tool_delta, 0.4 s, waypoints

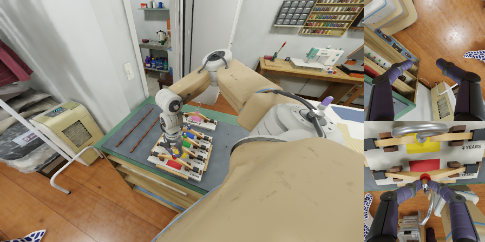R -38 531 328, 0 100 0, 88 0 -48, 6, tips 0 -10 145, 0 12 146. L -433 421 -31, 0 100 -1, -91 0 -42, 41, tips 0 29 146, 0 -29 146. Base. Head -48 43. Camera 649, 0 68 73, 100 0 0

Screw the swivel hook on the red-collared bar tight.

R501499500500500597494t500531480i500456467 L500500500i500499500 B500500500
